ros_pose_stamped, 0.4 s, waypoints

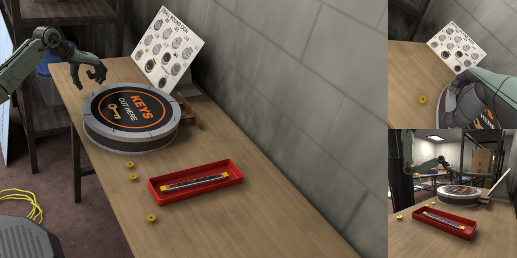R 471 186 114, 15 -5 -99, 97 18 14, 58, tips 19 18 149, 31 94 150, 8 96 150, -14 48 80. Base. Camera 76 -1087 908, 48 65 -59, 86 -49 16
pose: {position: {x: 0.4707, y: 0.1860, z: 0.1140}, orientation: {x: 0.639, y: 0.766, z: 0.031, w: 0.072}}
gripper: {position: 0.0580}
thumb: {thumb_x: 0.0194, thumb_y: 0.0179, thumb_z: 0.1488}
index: {index_x: 0.0308, index_y: 0.0945, index_z: 0.1502}
middle: {middle_x: 0.0077, middle_y: 0.0956, middle_z: 0.1499}
ring: {ring_x: -0.0135, ring_y: 0.0481, ring_z: 0.0797}
base: {forward: 0.0000, left: 0.0000, turn_left: 0.000}

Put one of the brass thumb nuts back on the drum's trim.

pose: {position: {x: 0.4736, y: 0.2108, z: 0.1032}, orientation: {x: 0.431, y: 0.902, z: 0.020, w: 0.037}}
gripper: {position: 0.0370}
thumb: {thumb_x: 0.0194, thumb_y: 0.0264, thumb_z: 0.1489}
index: {index_x: 0.0309, index_y: 0.0825, index_z: 0.1502}
middle: {middle_x: 0.0080, middle_y: 0.0838, middle_z: 0.1499}
ring: {ring_x: -0.0135, ring_y: 0.0481, ring_z: 0.0798}
